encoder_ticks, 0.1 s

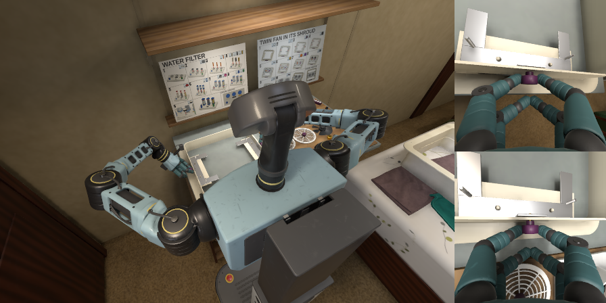R joints 73 80 -88 113 -89 51 -151, 470 -284 46, 29 35 -89, 96 -5 29, 19, tips 19 -17 130, 19 18 130, -19 6 127, -19 -6 127. L joints 90 41 -111 78 -47 68 -155, 485 138 42, -27 -51 -82, -96 3 29, 18, tips 19 16 130, 19 -19 131, -19 -6 127, -19 6 127. Torso joints 648. Base. Camera -188 204 828, 64 -27 -72, -44 -90 -6
2873,2961,1046,3332,1035,2631,330,19,19,-17,130,19,18,130,-19,6,127,-19,-6,127,3077,2515,781,2936,1509,2826,281,18,19,16,130,19,-19,131,-19,-6,127,-19,6,127,648,0,0,2048

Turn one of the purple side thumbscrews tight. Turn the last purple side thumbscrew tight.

2949,2763,1015,3041,1255,2946,288,4,19,-5,126,19,-2,122,-19,-3,123,-19,3,123,3145,2685,722,3244,1248,2503,345,4,19,4,126,19,3,122,-19,3,123,-19,-3,123,648,0,0,2048
